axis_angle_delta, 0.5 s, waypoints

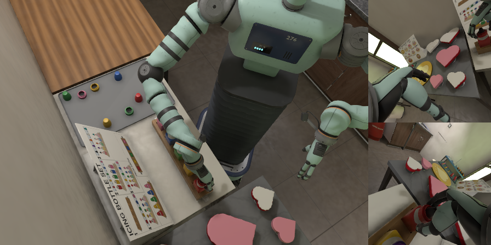R 502 -90 110, 0 -2 -100, 53 85 -2, 45, tips 13 10 104, 18 68 105, 4 68 105. L 374 210 245, 0 0 -100, -100 0 0, 81, tips 13 10 103, 18 -89 104, 3 -90 105. Base. Camera 800 -135 1137, -44 -8 -90, -31 95 7

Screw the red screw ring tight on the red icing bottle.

right position: 0.2 0.1 0.2; rotation: 0.03 0.01 1.00 29.7; thumb: 0.0 0.0 0.0; index: 0.0 0.1 0.0
left position: 0.0 0.1 0.0; rotation: -0.94 0.32 -0.09 0.1
base: 0.0 0.0 0.0
